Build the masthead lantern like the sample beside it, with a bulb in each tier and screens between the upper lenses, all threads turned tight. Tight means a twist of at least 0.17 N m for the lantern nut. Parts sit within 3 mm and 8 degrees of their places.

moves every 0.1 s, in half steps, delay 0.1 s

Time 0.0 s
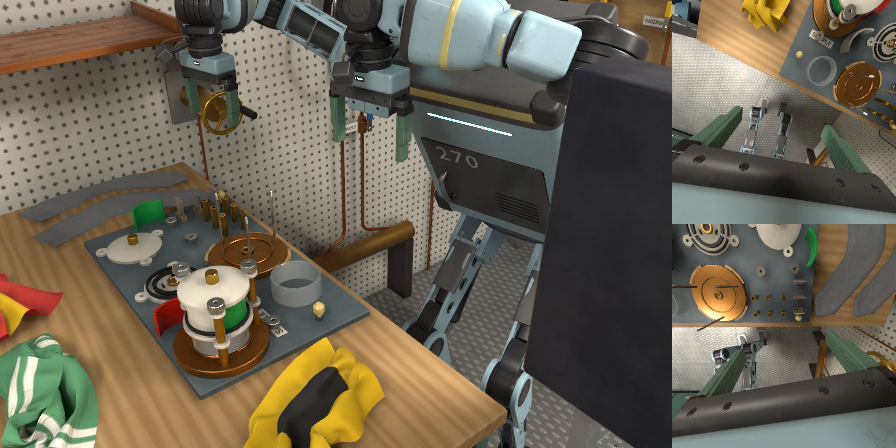C531 R437613549500600500423500564110e461572621 L511599473500600500423500564110e579559440

hold
R500494500 L500494500e497504497
R500482500e504478501 L500482500e490510491
R500468500e508458502 L502466500e486506490
R502454500500500502500e510444502 L501454502498500501500e486494497
R502444500e512438501 L501444502e487484503
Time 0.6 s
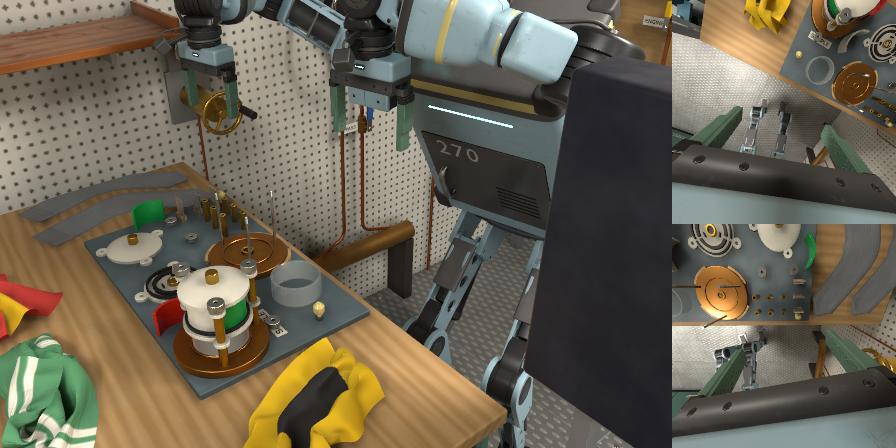C531 R437607549500600499423500564110e462568621 L511593473499600500423500564110e578560439

R500448502e510442500 L500448502e491478504
R500454502498500500500e508448502 L500454500e495474505
R500458500e508448502 L500458500e497472503
R500458500e506446499 L500458500e499470506
R500456500e507444498 L500456500e499468506
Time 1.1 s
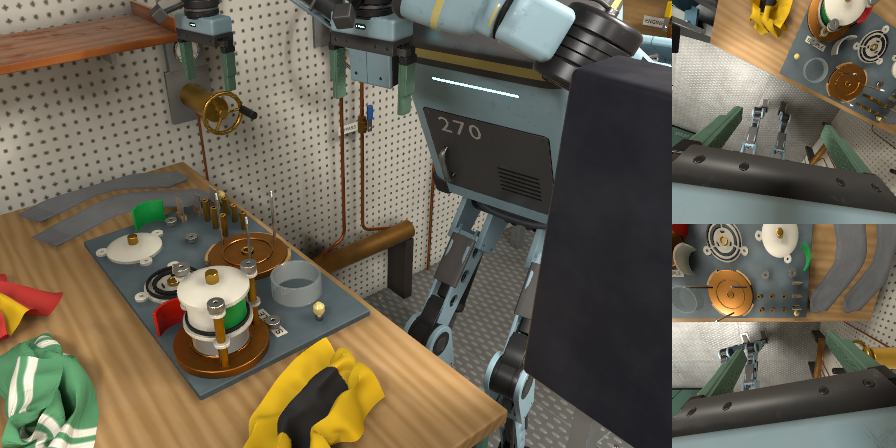C531 R437594549499600498423500564110e464552621 L511580474499600499423500564110e575554440

R500458500e507444498 L500458500e498470508
R500464500e507444498 L498464500e501474506
R498478500502500499500e503448497 L497478497e501478504
R499494498e499466494 L497494497502500499500e500494502
L499504498e499506498
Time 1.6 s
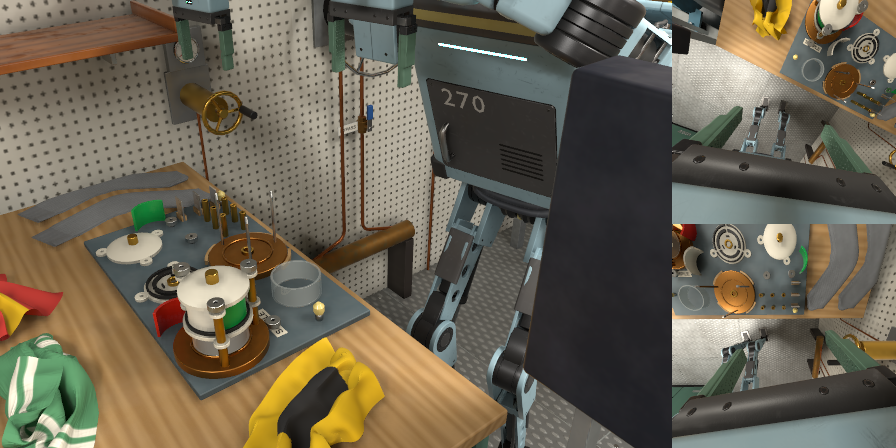C531 R437585549500600499423500564110e466538621 L511571473499600499423500564110e575546442

hold
hold
L501494502
hold
hold
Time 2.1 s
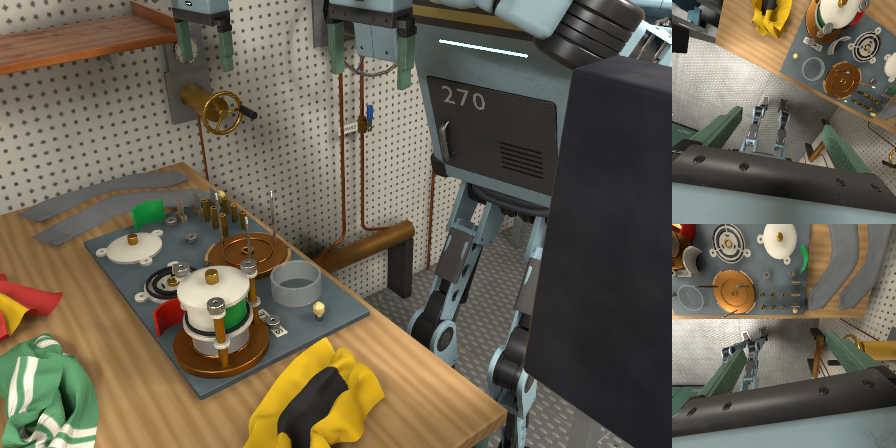C531 R437586549500600499423500564110e466536620 L511572473500600500423500564110e575547442

L498502500500502500500
L498506501502502500500
L498512501504502501500
L498514501504504501500e495522495
L495518503504506501500e495524495
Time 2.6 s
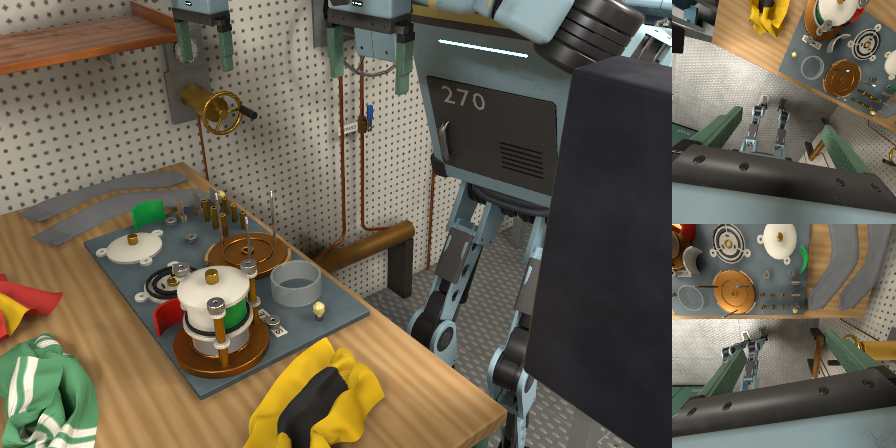C531 R437585549500600499423500564110e466536621 L511574473499600502424498565110e575548442

L495524505506506501500e496530493
L493528504507508504500e496534491
L492530506507508504500e496540491
R500500500 L494534509509508504500e494544492
L491538510511508505500e496546493
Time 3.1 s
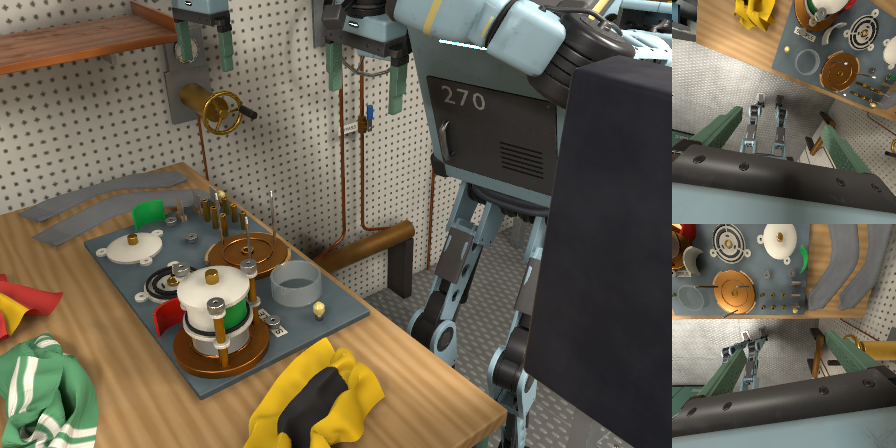C531 R437586549500600500423500564110e466536621 L509581475497600508429493570110e573557440

L492538508511510505500e498550493
L494544509511510505500e498560493
L493544513513510507500e497564495
L492544515515510508500e501568496
L492548515517508508500e502572499
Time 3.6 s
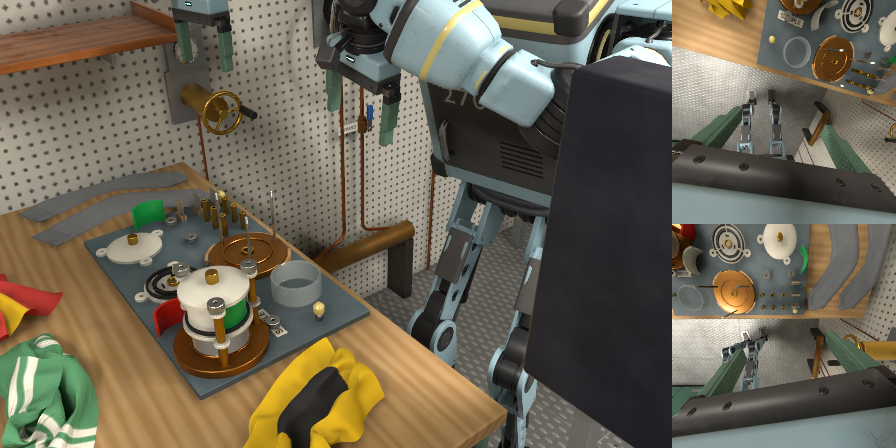C531 R437586549500600499423500564110e466536621 L507592478493598519436481575110e572572438

L495550513516508510500e506574501
L496550516516508510500e509578504
L496550516516506510500e510580509
L496552516518504512500e514584512
L499552514518504512500e519586517
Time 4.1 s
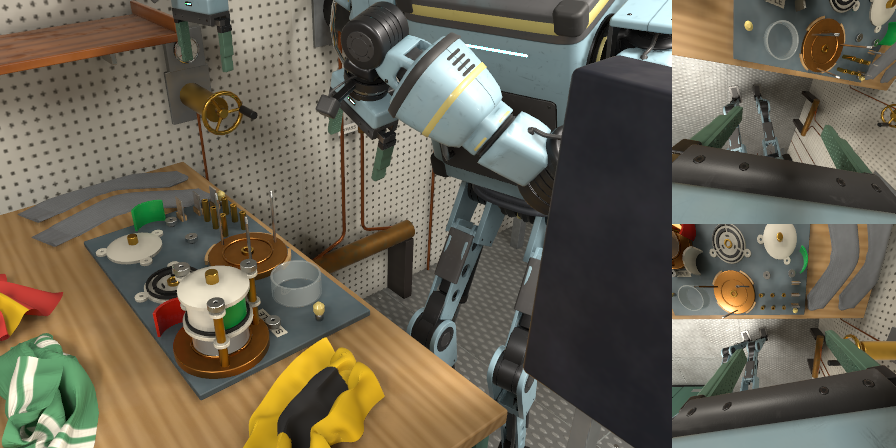C531 R437586549500600499423500564110e466536621 L506606482487593535444464574110e574592439

L501554515518502512500e522586520
L501552515517500514500e527586525
L503552511517498514500e532586530
L506552510517496514500e535586535
L508556508516494512500e538584538
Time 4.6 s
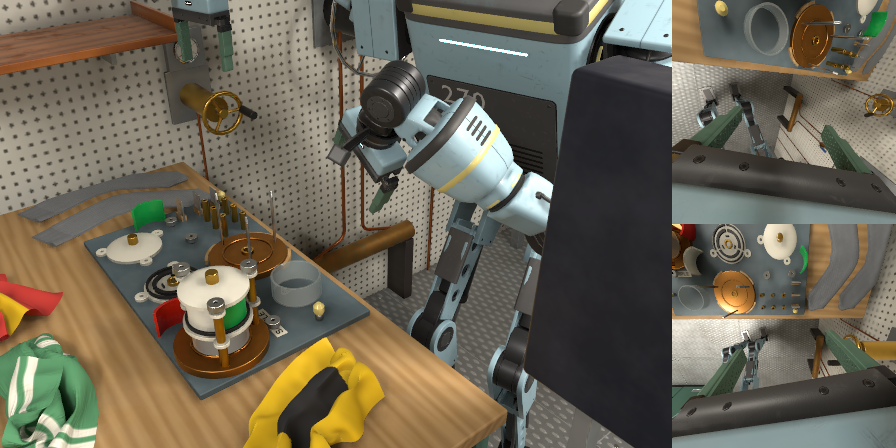C531 R437585549500600499423500564110e466536621 L506619485477584548449447568110e581615445

L511556507516492512500e543582543
L514556503514490512500e548578549
L516560500512488511500e553574554
L519560498512486511500e556570557
L525560498510484509500e557564561
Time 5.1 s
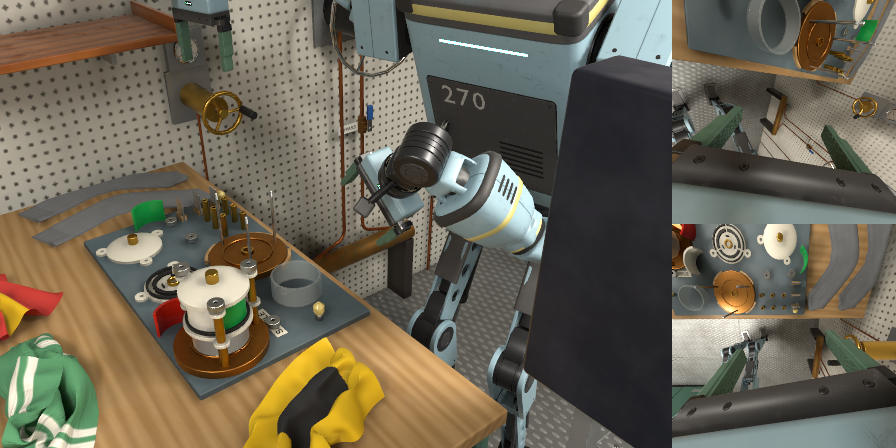C531 R437585549500600499423500564110e466536621 L510636486462573557451432555110e593637457

L530562497509482506500e561558564
L534564496505482505500e564552567
L541566493503482503500e566546569
L545566492504480501500e567540570
L549566493502480500500e567532572
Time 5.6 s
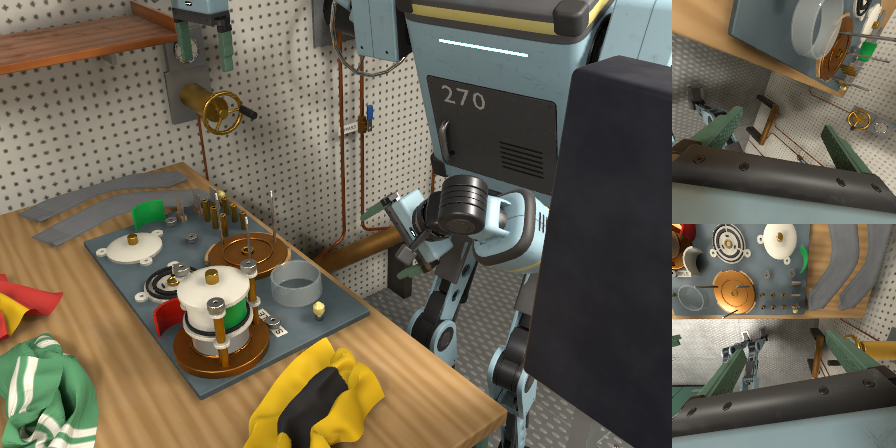C531 R437586549500600499423500564110e466536621 L518651485450567555447426543110e610652474

L555568493499480498500e567524572
L559566494497480495500e567516572
L565566495496482493500e565510571
L569564496496482491500e565506571
L573560497494484490500e564500569
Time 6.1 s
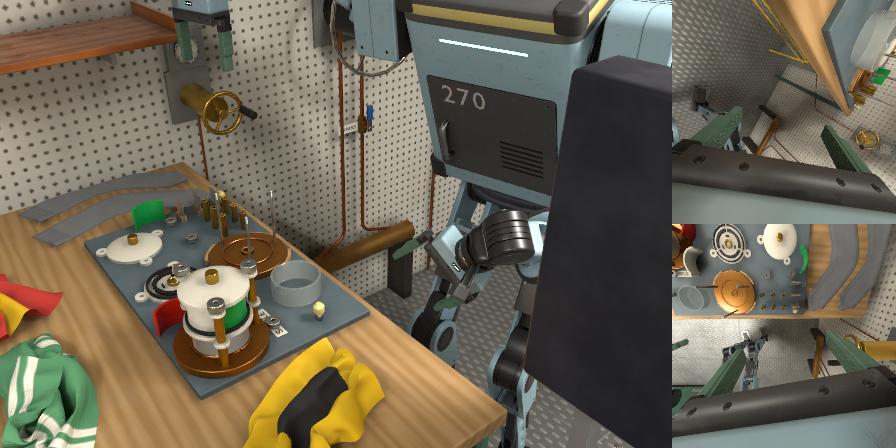C531 R437585549500600499423500564110e466536621 L533669483443569544439428533110e628658493

L576556500493484488500e562494566
L580552501493486486500e561488564
L582550503493488486500e557484561
L582546503493488486500e556480559
L581542505492490484500e552478556
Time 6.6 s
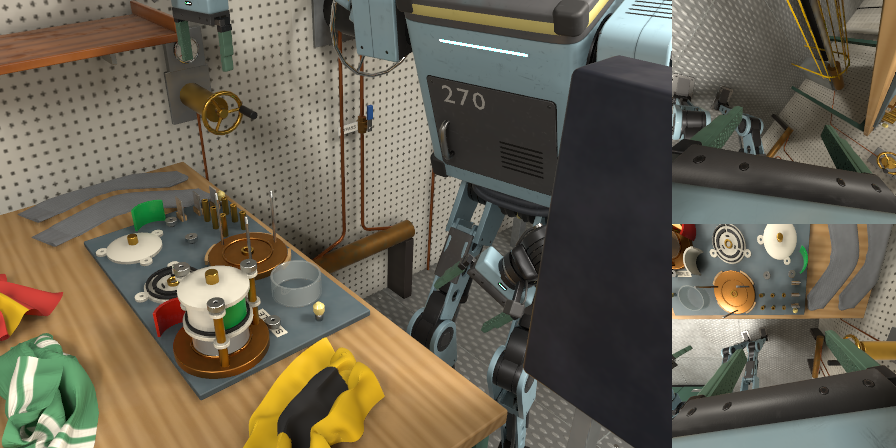C531 R437586549500600499423500564110e466536621 L557685483446578531426439528110e645656511

L581536505492492484500e547474551
L581532507492494484500e546472548
L577528506491494486500e543472543
L572522507491496486500e538472540
L570518509494496484500e532472537
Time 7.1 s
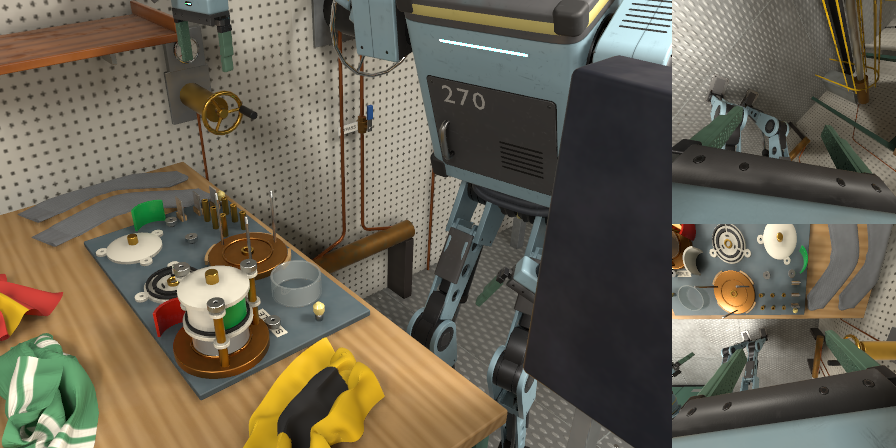C531 R437586549500600499423500564110e466536621 L578694485456587521417452527110e658649524

L564514507493496486500e529472532
L560514506495498486500e528474529
L554510507495500488500e523476524
L548506505495500488500e522478522
L542506506496500491500e518480519
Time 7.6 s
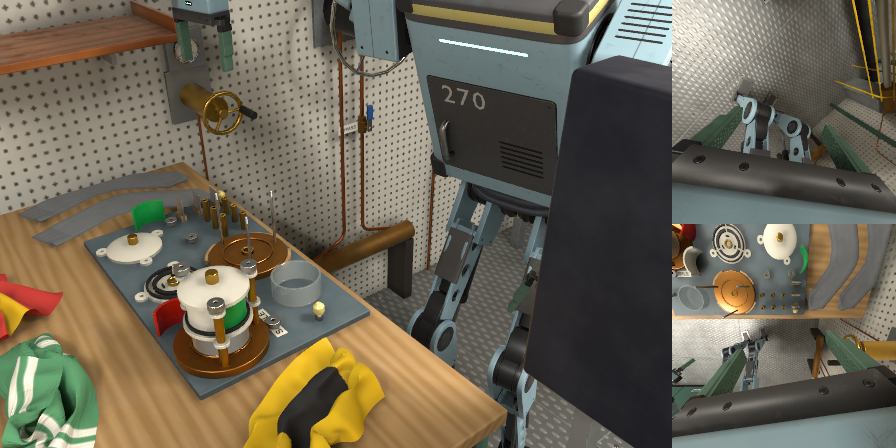C531 R437586549500600499423500564110e466536621 L595697487467593515411464528110e666642533

L536504505496500491500e515482516
L528502503498500493500e512486511
L522500503499500496500e508490508
L514502501499500496500
L508502502
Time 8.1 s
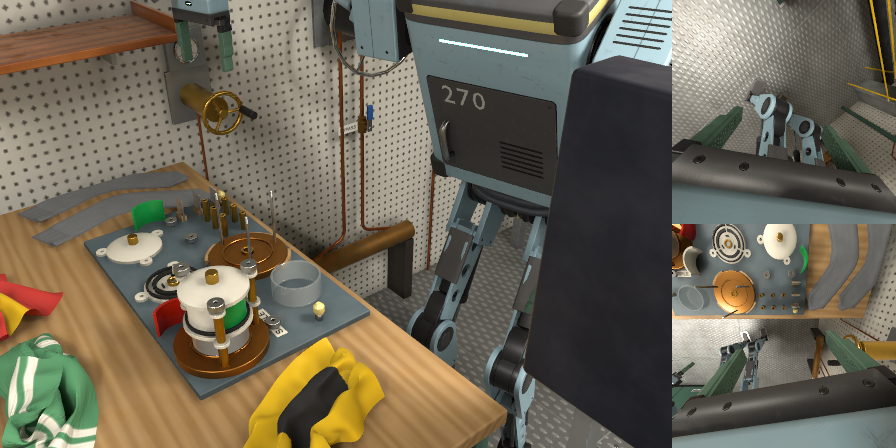C531 R437586549500600499423500564110e466536621 L602698488472595513409470528110e670637536

L502500500
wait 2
B501501499
B508506496
B519514491
B530521486
